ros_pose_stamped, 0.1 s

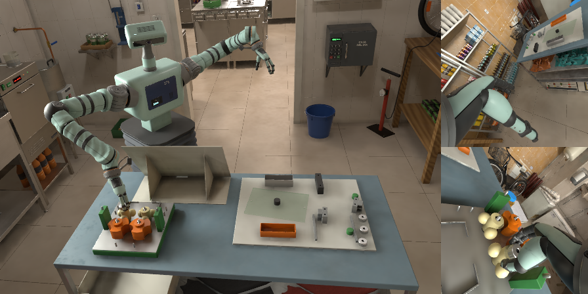R 459 -494 105, 0 0 -100, 93 -36 0, 34, tips 13 17 105, 20 61 105, 6 66 106. L 361 471 329, 0 0 -100, -100 0 0, 81, tips 13 10 103, 18 -89 104, 3 -89 105. Base. Camera 1546 -913 1003, -64 56 -53, 69 72 -9
right_pose: {position: {x: 0.4593, y: -0.4936, z: 0.1054}, orientation: {x: 0.825, y: 0.565, z: 0.001, w: 0.002}}
right_gripper: {position: 0.0338}
right_thumb: {thumb_x: 0.0127, thumb_y: 0.0174, thumb_z: 0.1047}
right_index: {index_x: 0.0199, index_y: 0.0611, index_z: 0.1049}
right_middle: {middle_x: 0.0058, middle_y: 0.0664, middle_z: 0.1065}
left_pose: {position: {x: 0.3609, y: 0.4711, z: 0.3293}, orientation: {x: -0.707, y: 0.707, z: -0.001, w: 0.000}}
left_gripper: {position: 0.0806}
left_thumb: {thumb_x: 0.0127, thumb_y: 0.0103, thumb_z: 0.1033}
left_index: {index_x: 0.0178, index_y: -0.0890, index_z: 0.1043}
left_middle: {middle_x: 0.0034, middle_y: -0.0895, middle_z: 0.1053}
base: {forward: 0.0000, left: 0.0000, turn_left: 0.000}

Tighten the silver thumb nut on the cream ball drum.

right_pose: {position: {x: 0.4477, y: -0.5138, z: 0.1061}, orientation: {x: 0.826, y: 0.564, z: 0.000, w: 0.002}}
right_gripper: {position: 0.0299}
right_thumb: {thumb_x: 0.0129, thumb_y: 0.0173, thumb_z: 0.1047}
right_index: {index_x: 0.0199, index_y: 0.0614, index_z: 0.1049}
right_middle: {middle_x: 0.0058, middle_y: 0.0584, middle_z: 0.1045}
left_pose: {position: {x: 0.3601, y: 0.4715, z: 0.3293}, orientation: {x: -0.707, y: 0.707, z: -0.002, w: 0.000}}
left_thumb: {thumb_x: 0.0127, thumb_y: 0.0102, thumb_z: 0.1033}
base: {forward: -0.0001, left: 0.0000, turn_left: 0.000}
